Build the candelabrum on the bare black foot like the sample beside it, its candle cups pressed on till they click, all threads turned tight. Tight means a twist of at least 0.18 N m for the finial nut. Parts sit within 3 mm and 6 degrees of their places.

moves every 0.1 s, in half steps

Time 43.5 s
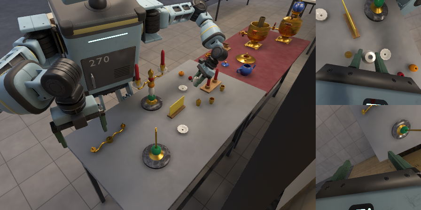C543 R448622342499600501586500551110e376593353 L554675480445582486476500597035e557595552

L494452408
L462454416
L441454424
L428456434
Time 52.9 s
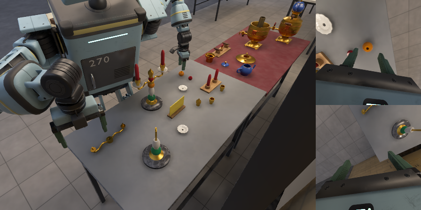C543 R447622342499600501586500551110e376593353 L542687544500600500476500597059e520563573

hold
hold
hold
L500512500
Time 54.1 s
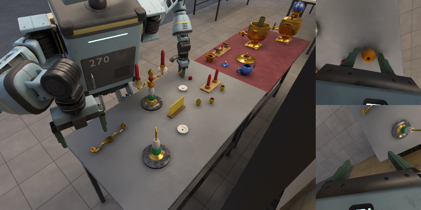C543 R447622342499600501586500551110e376593353 L543702544500600501476500597059e526578575

hold
hold
L500500500500500500470
hold
hold
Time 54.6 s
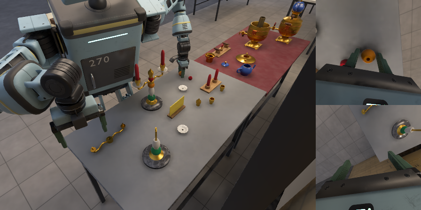C543 R447622342499600501586500551110e376593353 L543703544500600501475500597044e526579575

hold
hold
hold
L500496500
L501482498
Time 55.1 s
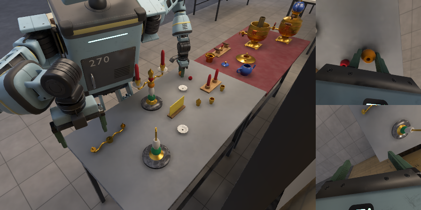C543 R447622342499600501586500551110e376593353 L543702544500600501476500597039e526579575

L502468494
L507456479
L515450456e498474495
L523458427e512498492
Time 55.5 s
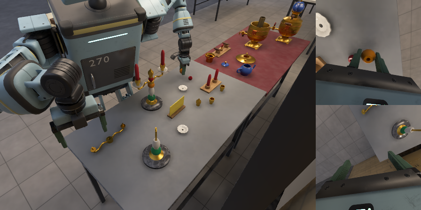C543 R447622342499600501586500551110e376593353 L544694539500600501476499597039e526572574

L531470404e533522488
L534478393
L534478393
L533478394
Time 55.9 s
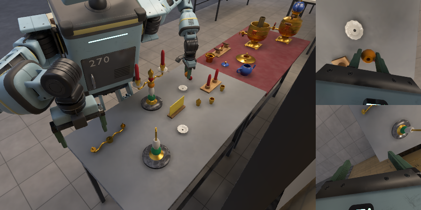C543 R448622342499600501586500551110e376593353 L551688517500600501476499597039e536578570

L533476394498498499500e562542464
L533476394e562544457
L535476395e567540446
L531476394e568534438
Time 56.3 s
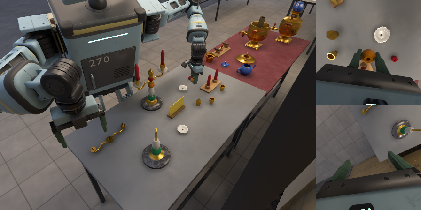C543 R447622343499600501586500551110e376593353 L557683495500600500475500597039e550587560

L523474392e565532430
L512474392e562532422
L501472392
L487470394
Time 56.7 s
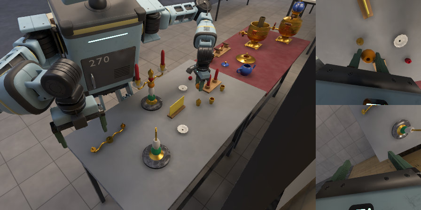C543 R447622342499600501586500551110e376593353 L560677472500600500475500597039e563594543

L474470395
L461470398
L450470404
L444470408
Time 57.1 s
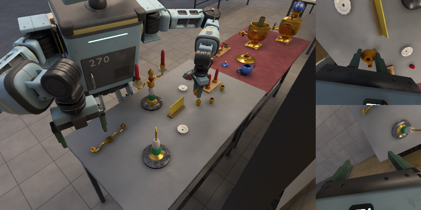C543 R448622342499600501586500551110e376593353 L552670450500600500475500597039e572597522

L441470409
L440470408e515502386
L439470410e506496385
L439468410e498496385
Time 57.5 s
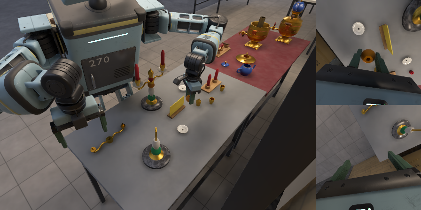C543 R447622342499600501586500551110e376593353 L539664431500600500475500597039e575599498

L439468410e489496386
L440470408e481494389
L441470409e473492392
L440470408e465490395
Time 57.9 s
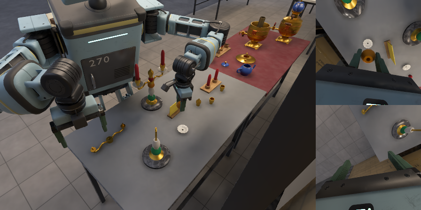C543 R448622342499600501586500551110e376593353 L525657411500600500475500597039e571597474

L439472410e459490399
L441468411
L441470411
L441470411
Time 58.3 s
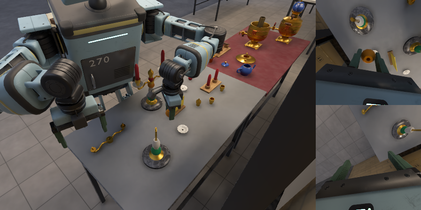C543 R447622342499600501586500551110e376593353 L512651392500600501475499597039e560595453

L445472417
L458478436
L474486460
L488494482e485490485
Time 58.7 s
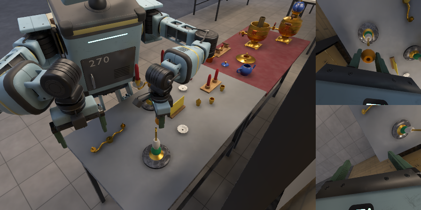C543 R447622342499600501586500551110e376593353 L502646378500600501475499597039e549593440

L496496494
hold
L500500500
hold
hold
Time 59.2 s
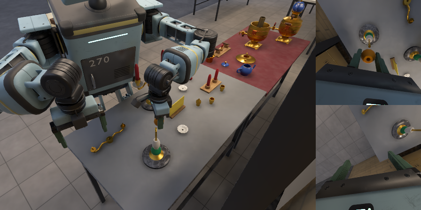C543 R447622342499600501586500551110e376593353 L502646378500600500475500597039e548592439

L492510499
L482518496
L484524497
L492522499
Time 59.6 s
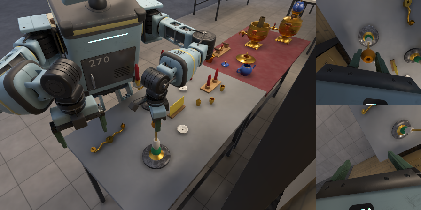C543 R447622342499600501586500551110e376593353 L499650377500600500475500597039e547594438

L496526500
L498532499
L500552500
L502568501
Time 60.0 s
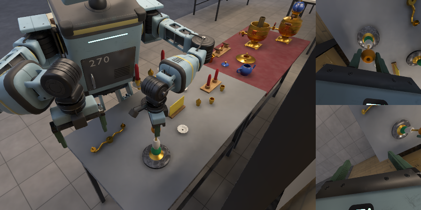C543 R447622342499600501586500551110e376593353 L499659377500600500475499597039e546598438

L502572501
L500562500e494526499
L500542500
L500524500
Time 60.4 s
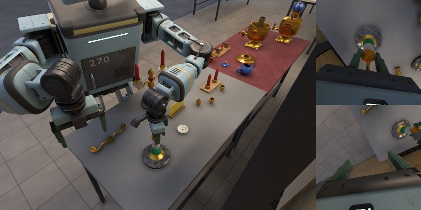C543 R447622342499600501586500551110e376593353 L499670377500600500475500597039e545605438

L500510500
hold
hold
L500504500500500500520
hold
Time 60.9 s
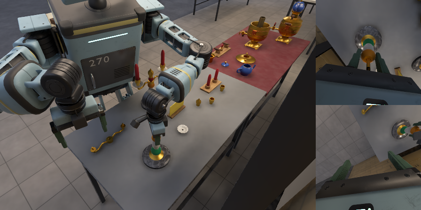C543 R447622342499600501586500551110e376593353 L499671377500600500475500597048e545605438

hold
L500500500
R499504506500502500460e496494500 L499490502
R498516514500508500460e488490502 L499474502
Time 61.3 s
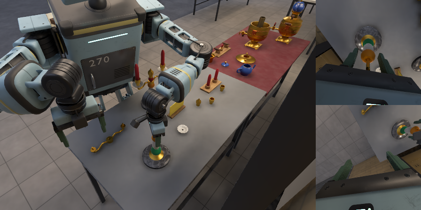C543 R447623343499600501586500550094e375593353 L499670377500600500475500597059e545605438

R497532527500518500460e480486502 L506452507
R494550543500528500467e475494502 L515432520
R493564556500534500500e475512502 L529430543
R493570562498536499500 L546438566
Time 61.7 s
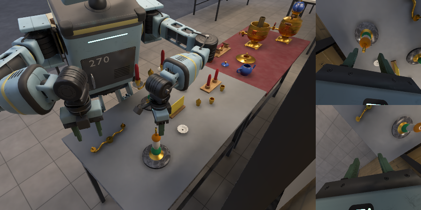C543 R446634353499600501595501531054e371592354 L503656383500600500475500597059e551599442

R494572563500538500500 L555450579
R494570563501538498500 L557452584502500501500
R493570562501538498500 L557452584e555470585
R491572561500538500500 L559454585
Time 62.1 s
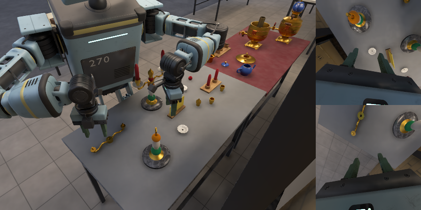C543 R445650367500600501600500503054e368600354 L516646401500600500475500597059e564593459

R493572562500538500500 L558452582
R494572563500538500500 L559454580
R493570562500538500500 L549462567
R493570562500538500500 L535474550
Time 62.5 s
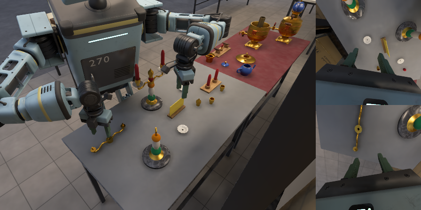C543 R443665380500600500597500475054e369609356 L528637417500600500475500597059e572589478

R493572562500538500500 L518484528
R493572560500538500500
R493570560498536499500 L502500501
R492568560498536499500
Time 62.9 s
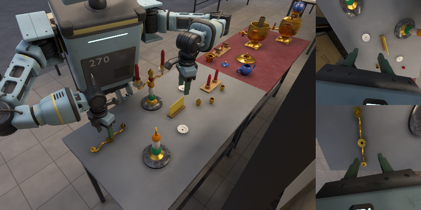C543 R442680394500600500586500449054e372620358 L529636419500600500475500597059e573589482

R493558551500530500500e511542516 L500500500
R496540535500522500500
R498522519500514500500
R499510508
